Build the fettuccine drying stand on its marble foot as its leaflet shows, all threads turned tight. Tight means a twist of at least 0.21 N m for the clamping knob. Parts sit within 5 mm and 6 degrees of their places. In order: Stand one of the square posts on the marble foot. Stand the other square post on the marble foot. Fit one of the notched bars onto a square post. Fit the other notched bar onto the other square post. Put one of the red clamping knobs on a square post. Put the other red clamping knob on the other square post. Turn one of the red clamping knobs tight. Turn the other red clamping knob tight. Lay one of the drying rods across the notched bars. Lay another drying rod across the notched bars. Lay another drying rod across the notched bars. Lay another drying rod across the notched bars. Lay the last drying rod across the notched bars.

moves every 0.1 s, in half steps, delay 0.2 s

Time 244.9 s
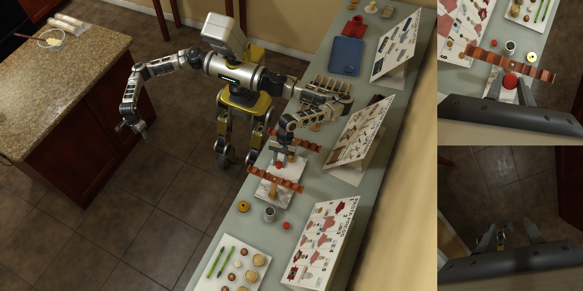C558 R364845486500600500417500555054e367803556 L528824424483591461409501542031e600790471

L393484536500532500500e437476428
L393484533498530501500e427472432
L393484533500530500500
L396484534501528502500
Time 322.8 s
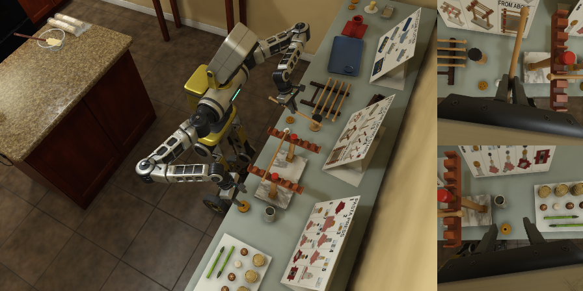C558 R493832387543589485467500406054e398791404 L557829495531590469428501431010e573776575

L440448410498562501500
L438450411498562501500
L437456410500560500500
L436470408500556500500
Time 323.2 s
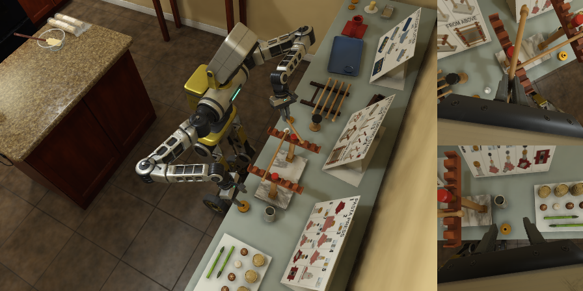C558 R493832387543589485467500406054e398791404 L544818476513590458404500471010e574770559

L436488408498554501500
L441522416498552501500
L450554430500550500500
L465576455500544500500
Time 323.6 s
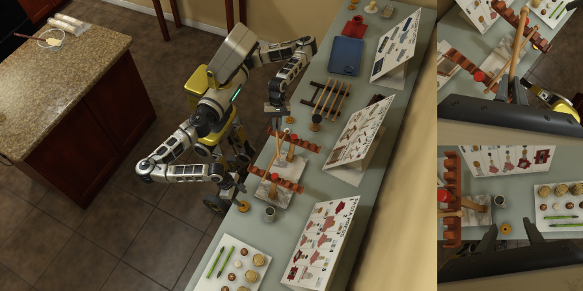C558 R493832387543589485467500406054e398791404 L530813456494590457401500513010e573772538

L481582477498536501500e502548477
L492570491497524499500e505540492
L496550498499516498500
L498526501500508500500
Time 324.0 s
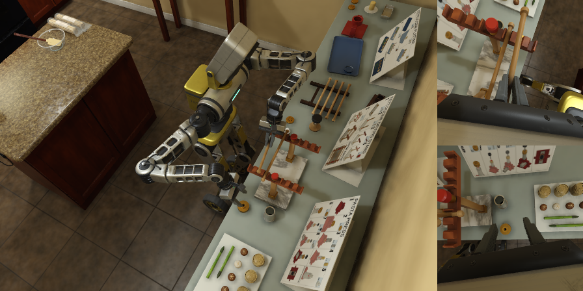C558 R493832387543589485467500406054e398791404 L524829448481590460409500542010e572782530

hold
L501502502500500500500
hold
L502502499
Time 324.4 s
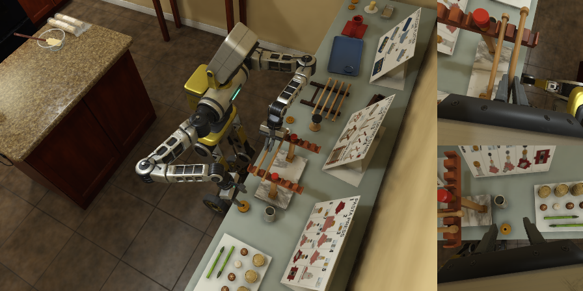C558 R493832387543589485467500406054e398791404 L523834448480590461411500546010e573784530

L502514499
L504528500
L503530501
L502522499
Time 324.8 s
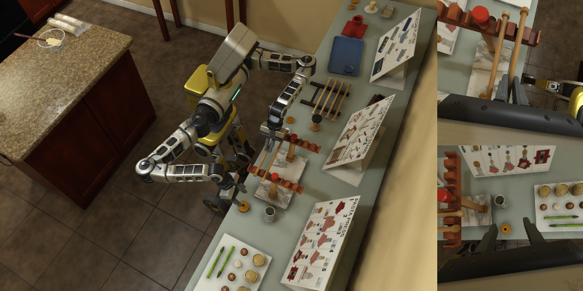C558 R493832387543589485467500406054e398791404 L524837448480590461411500546010e573786530

L500512500
hold
hold
L500500500502500499513
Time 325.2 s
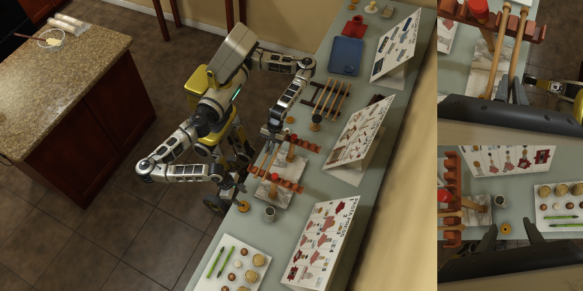C558 R493832387543589485467500406054e398791404 L524840447480590461411500546010e573787530

hold
hold
hold
L501496502
L503476505
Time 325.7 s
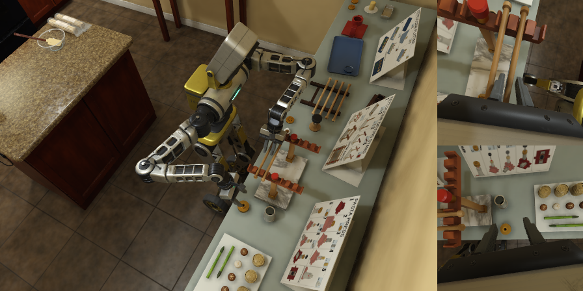C558 R493832387543589485467500406054e398791404 L524840447480590462411500546023e573787530

L508454514500498500500
L522440529500484500500
L538438547500468500500
L555460567500456500500
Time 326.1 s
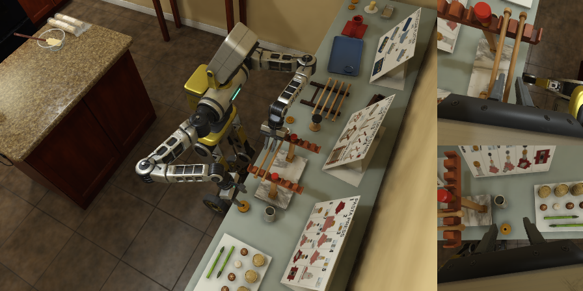C558 R493832387543589485467500406054e398791404 L526832451482590461409500542023e574783534

L567488581500450500500
L572508587500444500500e508490605
L573516589500440500500
L572520590500436500500
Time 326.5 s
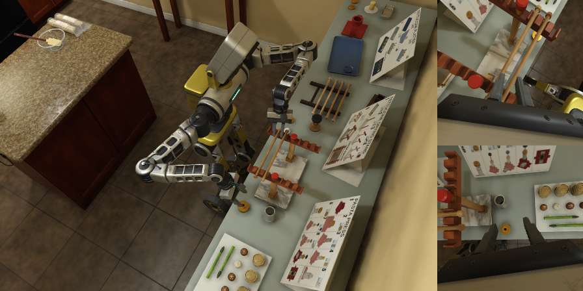C558 R493832387543589485467500406054e398791404 L542828469500590456400500501023e576778554

L572522590500432500500
L573522589502432499500
L571522588503432501500e482508577
L570522586500430500500e479508572
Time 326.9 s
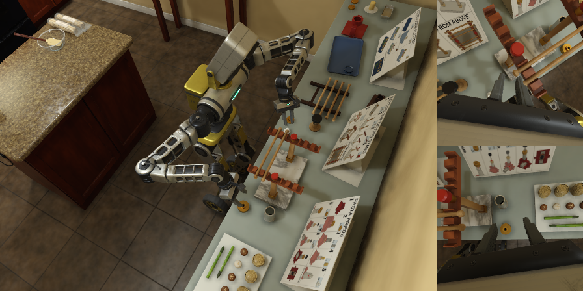C558 R493832387543589485467500406054e398791404 L557832489520590461411500454023e574781574

L568522587502430499500
L565522587502430499500
L565520587502432499500
L564520588500432500500
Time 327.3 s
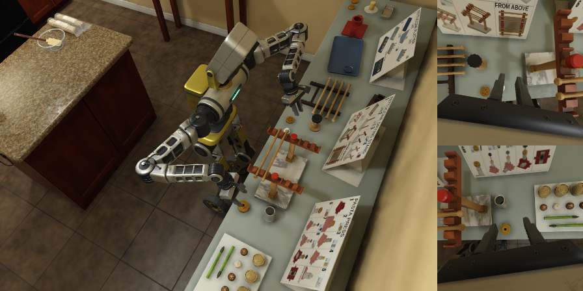C558 R493832387543589485467500406054e398791404 L571837507537590476446500416023e569783588

L564522588500430500500
L562522589502430499500
L562522589502432499500e477508535
L561520592500432500500e477506531
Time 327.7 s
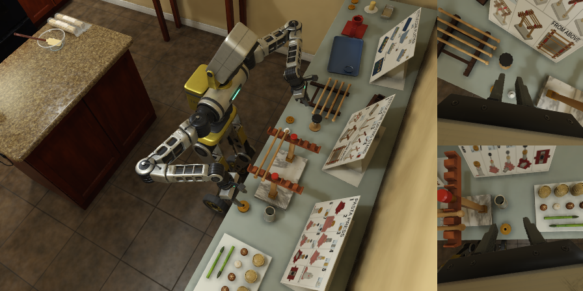C558 R493832387543589485467500406054e398791404 L583841524544590495488500401023e564788598

L562520593500432500500e477506528
L562524593500432500500
L562526593502434499500
L561530592502436499500
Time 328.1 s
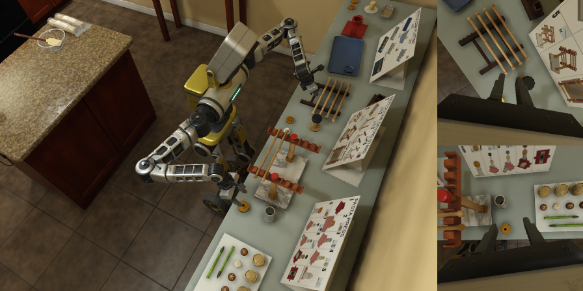C558 R493832387543589485467500406054e398791404 L598846546539590519544500410023e559789605

L557538589500440500500
L552548581500446500500
L546556570502452499500
L532558548502462499500
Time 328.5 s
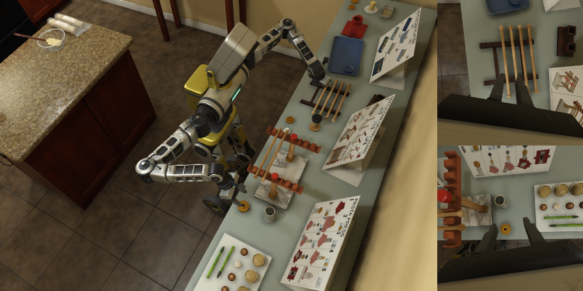C558 R493831387543589485467500406054e398791404 L609854563529590533575500434023e558792606

L518554529499472498500
L507532512499486498500
L501512502500496500500
hold
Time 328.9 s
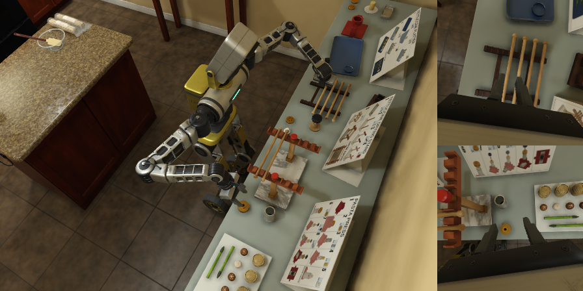C558 R493832387543589485467500406054e398791404 L613864571521590538588500452023e560794604

hold
L500526500
L501554502e508506490
L501580502e513514483
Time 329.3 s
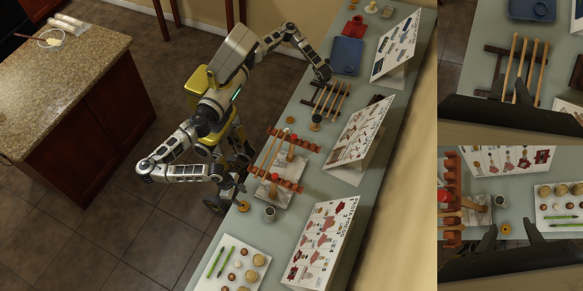C558 R493832387543589485467500406054e398791404 L613868571521590539588500452023e560795604

L503588501e518522475
L500582504e516522476
L503566505e510520482
L504546507
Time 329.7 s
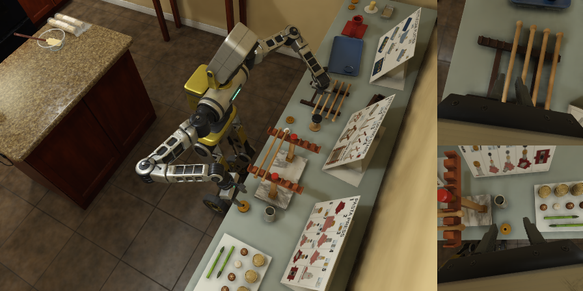C558 R493832387543589485467500406054e398791404 L614884571521590539588500452023e563798599

L505532509
L504516507
hold
hold
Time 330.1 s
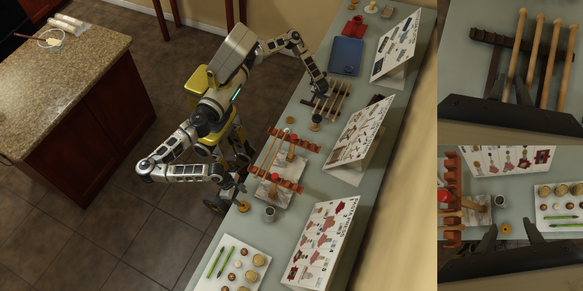C558 R493832387543589485467500406054e398791404 L615891573521590539588500452023e564801597

L500500500500500500477
L500500500
hold
hold
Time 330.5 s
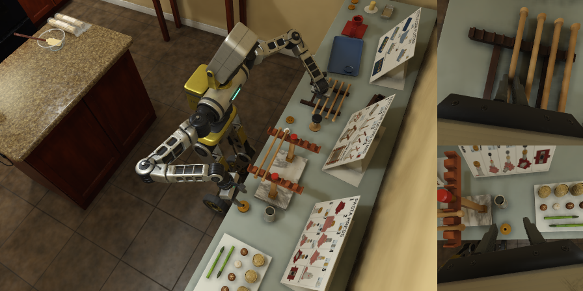C558 R493832387543589485467500406054e398791404 L615891573521590539588500452010e564801597

L500496500
L500478500
L499454498
L491432489500508500500
L481422477500518500500
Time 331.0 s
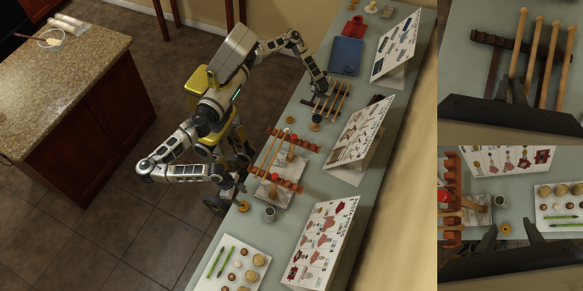C558 R493832387543589485467500406054e398791404 L614887573521590539588500452010e563800599

L467424457500528500500
L455434438500536500500
L448442427500544500500
L444446424501546502500
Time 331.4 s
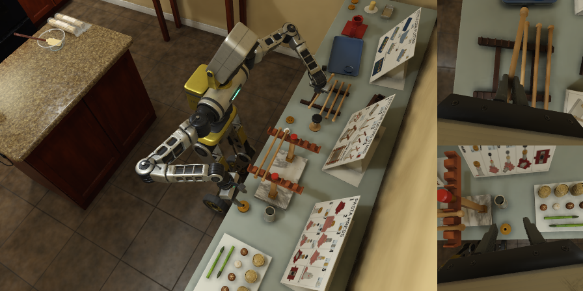C558 R493832387543589485467500406054e398791404 L608871564529590533576499435010e559795604

L443448422500548500500e506486494
L439452420500550500500e509484492
L439454420501554502500e512488485
L441454419501556502500e515488482
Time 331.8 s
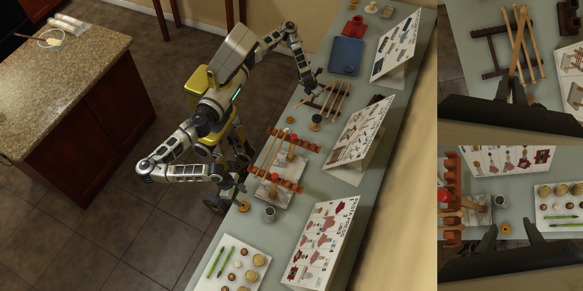C558 R493832387543589485467500406054e398791404 L595859547539590521549499413010e560792604

L440452417500556500500e520484471
L440452417500558500500
L438454418501560502500
L438454418499560503500
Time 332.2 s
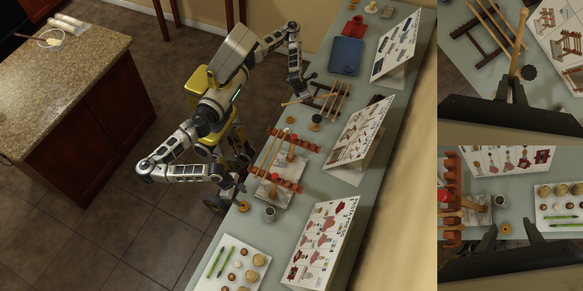C558 R493832387543589485467500406054e398791404 L582849530544589504508500400010e564789598

L435452418498562501500
L435452418500562500500e525468449
L435452418500562500500e523462441
L435452418498562501500e518464442
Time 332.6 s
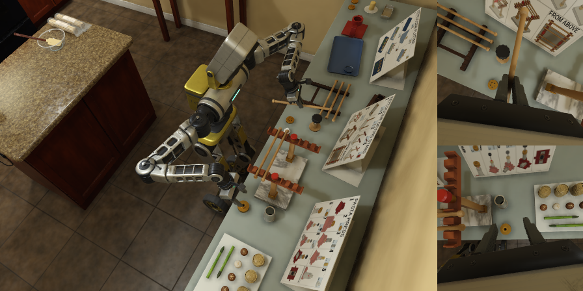C558 R493831387543589485467500406054e398791404 L569839512541590484463501407010e569784589

L433454419498562501500e516468443
R500500500 L433454419501562502500
L432452420501560502500
L432452420498560501500
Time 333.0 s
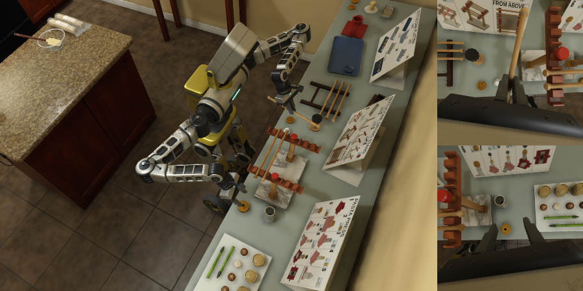C558 R493832387543589485467500406054e398791404 L554829495530590468425501434010e573777575

L431452423498560501500
L431452423500558500500e501470429
L430456421500556500500
L429462419498554501500
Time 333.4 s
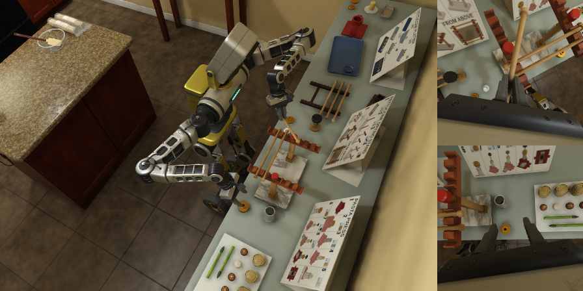C558 R493832387543589485467500406054e398791404 L538817476511590458403501477010e574771559

L427476420498552501500
L428496422498552501500
L436530431500550500500
L448562443500544500500
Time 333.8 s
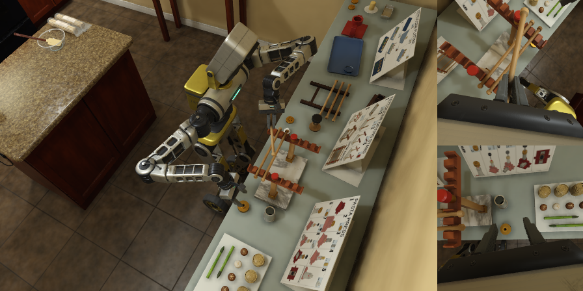C558 R493832387543589485467500406054e398791404 L522814459493590457401500516010e572769540

L466578464498538501500
L481578481498532501500
L491566494500524500500
L497548499500516500500
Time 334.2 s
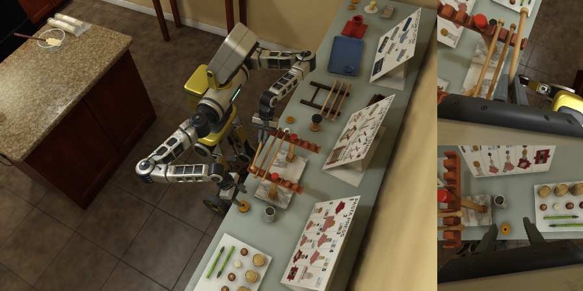C558 R493832387543589485467500406054e398791404 L516827452482590460408500540010e572780529

L498524501e500506500
L501508502e501498502
hold
hold
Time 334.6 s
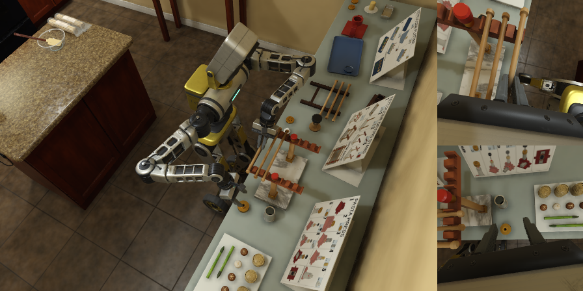C558 R493831387543589485467500406054e398791404 L515834451480590461411500546010e572783529

L502516499
L503528498
L502530499
L501522502
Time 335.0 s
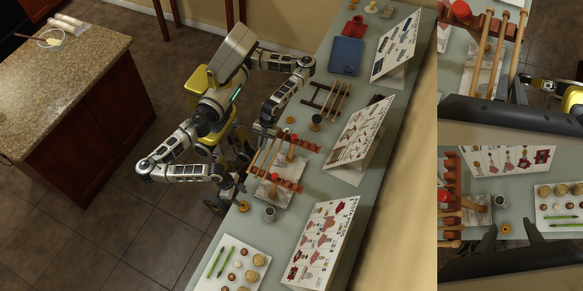C558 R493832387543589485467500406054e398791404 L516838451480590461411500546010e572785529

L501512502
L500504500
hold
hold
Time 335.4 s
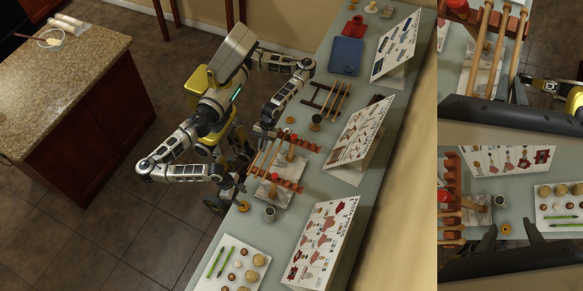C558 R493832387543589485467500406054e398791404 L516840451479590461411500546010e572787529

L500500500502500499513
hold
hold
hold
L501496502
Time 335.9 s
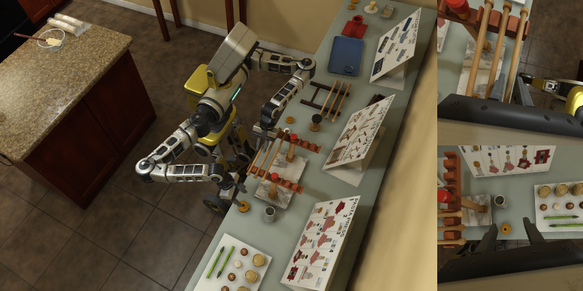C558 R493832387543589485467500406054e398791404 L516840451480590461411500546023e572787528

L503478505
L508454514500496500500
L523440526503486501500
L537438541504474502500
L556460560507464503500
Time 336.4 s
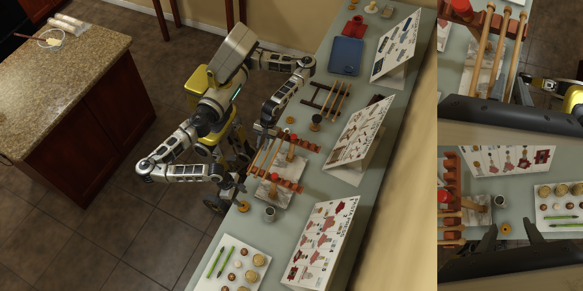C558 R493832387543589485467500406054e398791404 L517833453481590461410500544023e573782532

L570486575509456504500
L575504580510450505500e512492599
L575512580509446506500e506494605
L575518580509444506500
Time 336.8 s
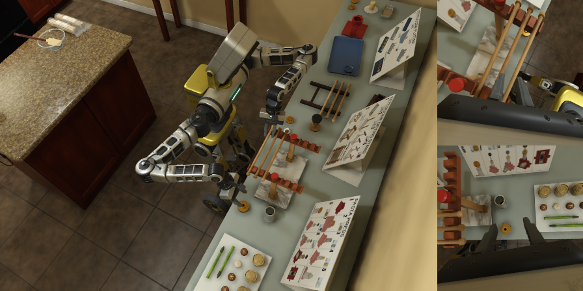C558 R493832387543589485467500406054e398791404 L532827469491592462401495512023e576778550

L574520581508442509500
L574522581506440510500
L574522581506438510500
L573522580507436512500
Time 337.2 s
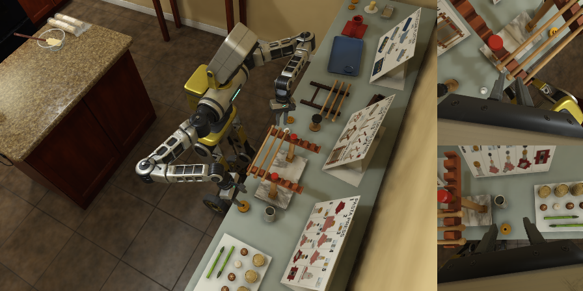C558 R493832387543589485467500406054e398791404 L546830484499593464404490475023e575781573

L572522578505436511500
L569522577503438512500
L569520577500438512500e457514576
L568520576498436513500e454510571
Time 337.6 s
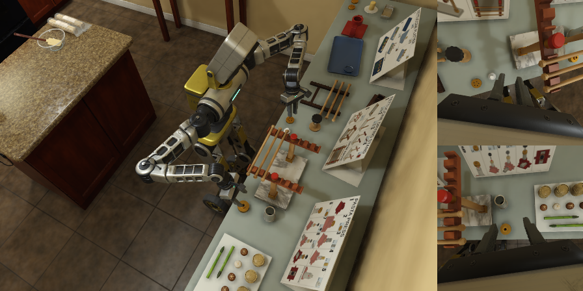C558 R493832387543589485467500406054e398791404 L561835502507595469427483433023e568786592

L568518576497436511500
L570520575496438512500
L568520576495438510500
L569520577494438509500
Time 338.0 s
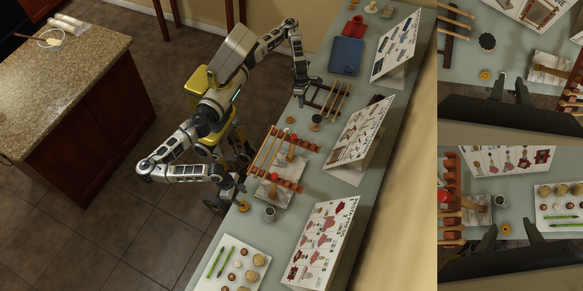C558 R493832387543589485467500406054e398791404 L576839518512595472467477408023e558789606

L571520576492438510500
L572520578491438508500
L573520580490438506500
L573522580490440504500
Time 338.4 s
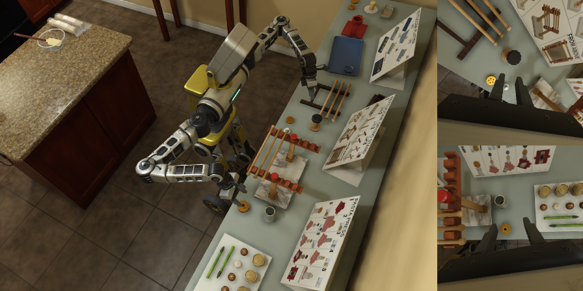C558 R493832387543589485467500406054e398791404 L591844534517595473514470406023e548791615

L573526580490442504500
L573530580489444502500
L572536578489446502500
L565546571490452499500
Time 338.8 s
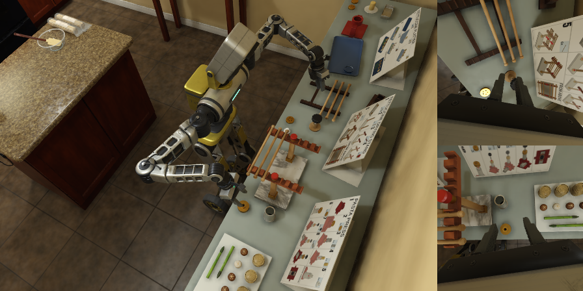C558 R493832387543589485467500406054e398791404 L606849552525593475554465423023e543792618

L557554561492458498500
L541556543494466499500
L524550523496474498500
L510530508
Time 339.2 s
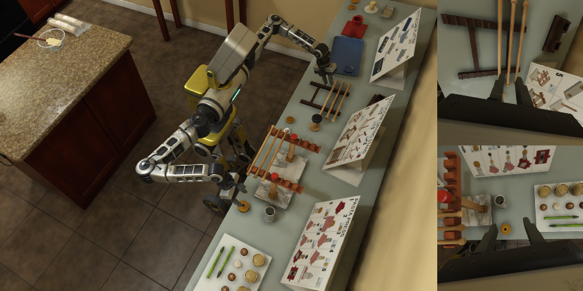C558 R493832387543589485467500406054e398791404 L619859566533592479576460449023e544793618

hold
L500502500500500500500
hold
L499504498
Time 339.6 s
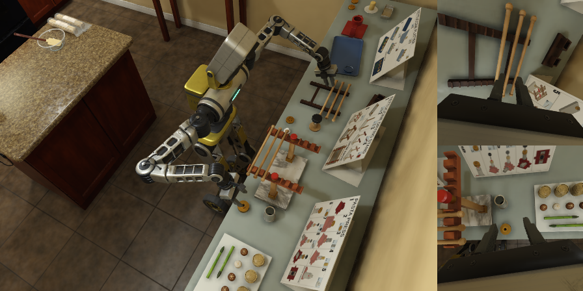C558 R493832387543589485467500406054e398791404 L621864568536591480580459456023e544794618

L499526498
L501554497
L502578499
L502590499e531510478
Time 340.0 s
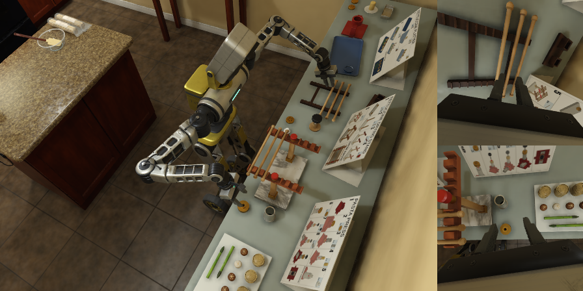C558 R493832387543589485467500406054e398791404 L621870568536591480580459456023e546794616

L503582498e533510473
L507562496
L507548496
L509532495
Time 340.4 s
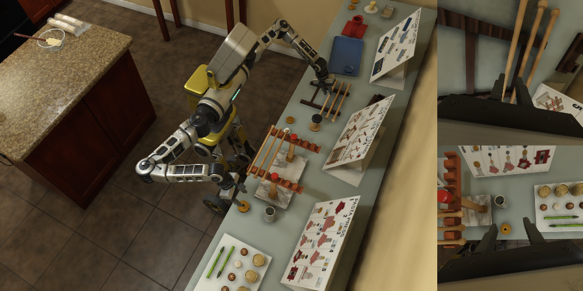C558 R493832387543589485467500406054e398791404 L622887568536591480580459456023e553797611

L505516497
hold
R500500500
hold
